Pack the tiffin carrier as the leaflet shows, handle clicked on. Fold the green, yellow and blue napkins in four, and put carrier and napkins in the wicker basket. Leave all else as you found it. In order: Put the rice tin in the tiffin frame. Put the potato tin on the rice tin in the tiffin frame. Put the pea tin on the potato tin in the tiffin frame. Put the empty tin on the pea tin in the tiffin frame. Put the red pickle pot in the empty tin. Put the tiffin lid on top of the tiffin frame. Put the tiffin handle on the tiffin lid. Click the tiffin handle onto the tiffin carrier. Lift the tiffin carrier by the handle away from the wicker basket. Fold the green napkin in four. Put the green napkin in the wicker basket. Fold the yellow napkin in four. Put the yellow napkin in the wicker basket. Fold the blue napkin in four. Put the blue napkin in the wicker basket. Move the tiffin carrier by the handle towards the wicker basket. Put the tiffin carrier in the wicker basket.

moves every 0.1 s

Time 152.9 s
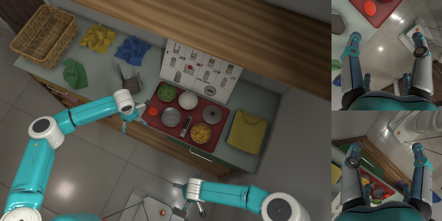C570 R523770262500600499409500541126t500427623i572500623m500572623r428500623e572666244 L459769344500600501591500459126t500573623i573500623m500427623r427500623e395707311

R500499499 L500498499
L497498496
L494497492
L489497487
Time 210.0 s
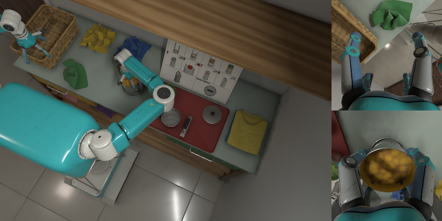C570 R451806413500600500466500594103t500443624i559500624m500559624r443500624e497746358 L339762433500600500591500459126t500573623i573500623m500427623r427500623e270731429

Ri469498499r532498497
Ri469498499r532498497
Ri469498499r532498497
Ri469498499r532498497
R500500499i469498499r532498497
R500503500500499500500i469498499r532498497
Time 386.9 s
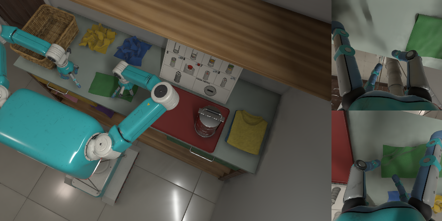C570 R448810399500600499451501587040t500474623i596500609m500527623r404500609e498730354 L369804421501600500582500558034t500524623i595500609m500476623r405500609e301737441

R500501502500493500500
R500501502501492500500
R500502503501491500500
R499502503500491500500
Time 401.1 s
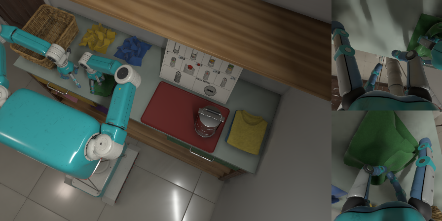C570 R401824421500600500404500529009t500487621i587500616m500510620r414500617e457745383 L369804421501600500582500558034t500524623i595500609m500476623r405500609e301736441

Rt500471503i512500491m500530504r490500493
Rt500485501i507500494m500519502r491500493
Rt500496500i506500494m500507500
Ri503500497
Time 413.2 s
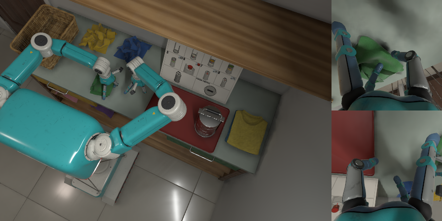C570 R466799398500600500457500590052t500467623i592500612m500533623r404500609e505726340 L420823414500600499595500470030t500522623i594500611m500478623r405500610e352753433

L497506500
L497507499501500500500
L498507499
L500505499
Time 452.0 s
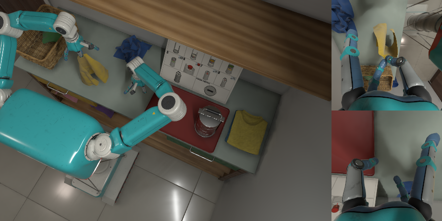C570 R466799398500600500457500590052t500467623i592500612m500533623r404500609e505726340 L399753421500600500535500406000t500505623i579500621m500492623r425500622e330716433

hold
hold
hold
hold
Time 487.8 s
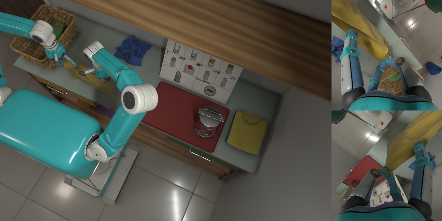C570 R432755388500600499542500591000t500497624i575500622m500504627r424500622e477686333 L377755413500600500459500409000t500502622i579500621m500494623r425500622e307706429

R499499499
hold
hold
hold
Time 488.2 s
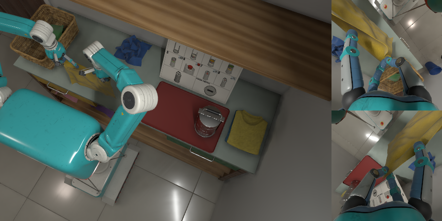C570 R432755388500600499542500591000t500497624i575500622m500504627r424500622e477686333 L377755413500600500459500409000t500502622i579500621m500494623r425500622e307706429

hold
hold
hold
hold
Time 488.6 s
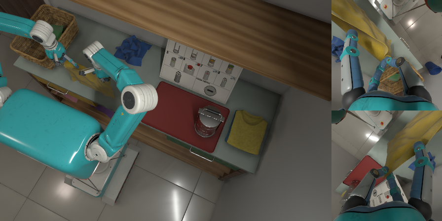C570 R432755388500600499542500591000t500497624i575500622m500504627r424500622e477686333 L377755413500600500459500409000t500502622i579500621m500494623r425500622e307706429

hold
hold
hold
hold
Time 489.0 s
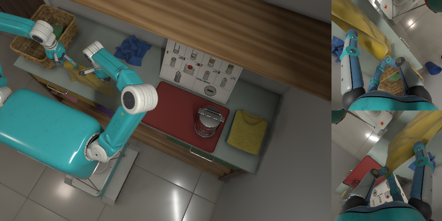C570 R432755388500600499542500591000t500497624i575500622m500504627r424500622e477686333 L377755413500600500459500409000t500502622i579500621m500494623r425500622e307706429

hold
hold
hold
hold
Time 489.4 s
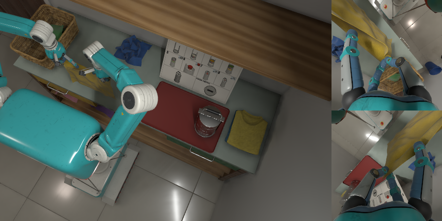C570 R432755388500600499542500591000t500497624i575500622m500504627r424500622e477686333 L377755413500600500459500409000t500502622i579500621m500494623r425500622e307706429

hold
hold
hold
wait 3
R500502500 L500502500
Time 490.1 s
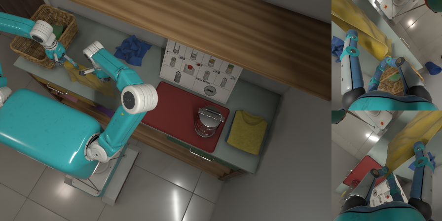C570 R432755388500600499542500591000t500497624i575500622m500504627r424500622e477686333 L377755413500600500459500409000t500502622i579500621m500494623r425500622e307706429

R501505501 L500505501
R502509502 L501509503
R503512504 L501512505
R504515507 L502515507e501505503
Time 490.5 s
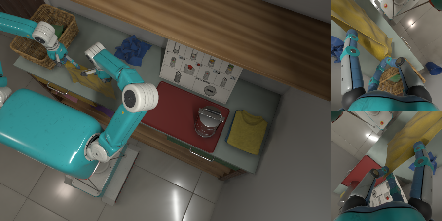C570 R433759389500600499542501591000t500497624i575500622m500504627r424500622e478687335 L378759415500600500459500409000t500502622i579500621m500494623r425500622e307708431

R505516510 L504516510500501500500
R506515512 L505515512
R507514513 L506514514
R507514514 L506514515500501500500
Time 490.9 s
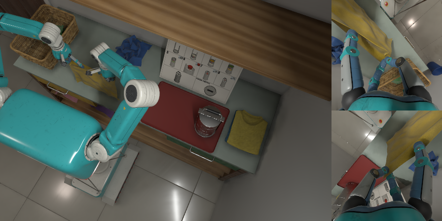C570 R436766394500600499542501591000t500497624i575500622m500504627r424500622e479691340 L380766420500600500458500409000t500502622i579500621m500494623r425500622e309712433

R507514514e499506511 L506514515
R507514514 L506514514501501500500
R506514514 L506514514501501499500
R507514515501500500500 L506514514
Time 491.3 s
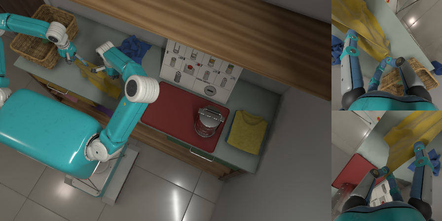C570 R439773401500600499542501591000t500497624i575500622m500504627r424500622e479694346 L383773427500600500456501410000t500502622i579500621m500494623r425500622e311716435

R507513515 L506513515500501500500
R507513514 L506513515
R506513514 L507514514500501500500
R506514514 L506514514
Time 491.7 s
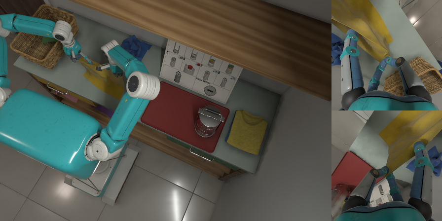C570 R442780407500600500542500591000t500497624i575500622m500504627r424500622e479699351 L386780433500600500455500411000t500502622i579500621m500494623r425500622e314721437

R507513515 L506513515500501500500
R507513515e497509512 L506513515e507507502
R507513514 L507513514501501500500
R507513514 L506513514
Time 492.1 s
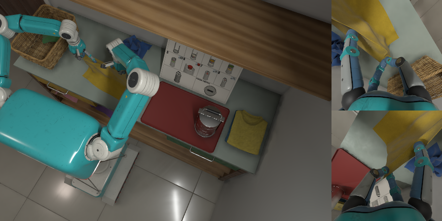C570 R445786414500600500542500591000t500497624i575500622m500504627r424500622e478703356 L389786440500600500454500411000t500502622i579500621m500494623r425500622e317724439

R507513515 L507513515500501499500
R506513515 L507513515
R506513515 L506513515500501500500
R507513515 L506513515
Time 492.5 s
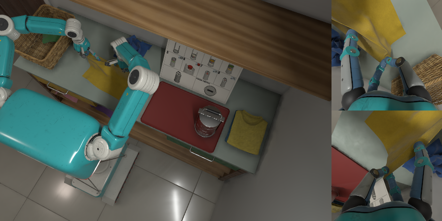C570 R448792421500600500542500591000t500497624i575500622m500504627r424500622e478709361 L392792447500600500453500412000t500502622i579500621m500494623r425500622e320729440

R507513515 L507514514
R507513514 L507514514501501500500
R506513514 L506513515
R506513515e495513510 L506513515
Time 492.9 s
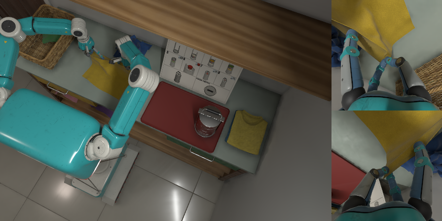C570 R452799428500600500542500591000t500497624i575500622m500504627r424500622e478716366 L395799454500600501452500412000t500502622i579500621m500494623r425500622e325734441

R507513515 L506513515
R507513515 L506513515500501500500
R507513514 L507512514
R506512513 L506511513
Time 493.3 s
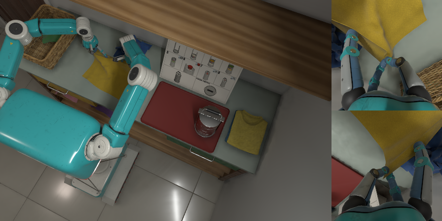C570 R455805435500600500542500591000t500497624i575500622m500504627r424500622e476723371 L398805461500600500451500413000t500502622i579500621m500494623r425500622e330739441

R505510511 L505510511
R504507509 L504508509500501500500
R503506507 L503506507
R503504506 L502504505
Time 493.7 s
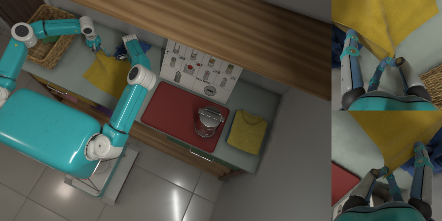C570 R457810439499600500542500591000t500497624i575500622m500504627r424500622e474729374 L400809465500600500451500413000t500502622i579500621m500494623r425500622e333743440

R502503504 L501503504
L501501502
hold
hold
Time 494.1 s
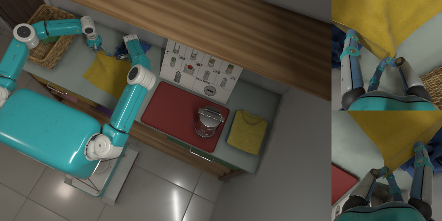C570 R457811440499600500542500591000t500497624i575500622m500504627r424500622e474730375 L401811466500600500451500413000t500502622i579500621m500494623r425500622e335744440

hold
hold
R499497498 L499497499500501500500
R497495496 L499496498500502500500
R496492494 L498494497500504499500
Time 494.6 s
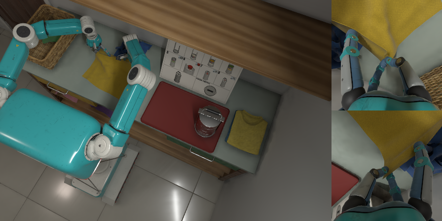C570 R457810439500600500542500591000t500497624i575500622m500504627r424500622e474729374 L401810466500600500449500414000t500502622i579500621m500494623r425500622e334744440

R494491493 L498493496500505499500
R493489491e499487496 L497492495500506500500
R492488489 L497491495500507500500
R491488488501501500500 L496490494500507500500
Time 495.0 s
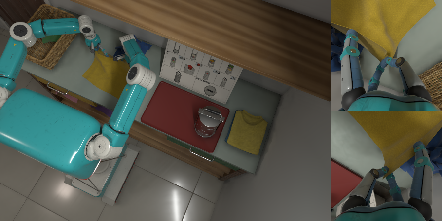C570 R454806436500600500542500591000t500497624i575500622m500504627r424500622e474724372 L400807464500600500441500419000t500502622i579500621m500494623r425500622e332742441

R491490487501502499500 L496491494500507500500
R491491486502504499500 L496492492500507500500
R491492486502505499500 L494493491500507500500
R491493485502506499500 L493494490500507500500
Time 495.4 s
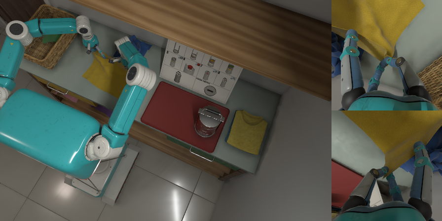C570 R450803430502600503548497588000t500497624i575500622m500504627r424500622e475718369 L397804461500600500433500426000t500502622i579500621m500494623r425500622e329740441

R491494485503506498500 L492496490500507500500e490492500
R491497485503505498500 L492498489500507500500e490493500
R491499486503504498500e494486495 L492500488500507500500
R491501486503502498500e493486496 L492502489500507500500
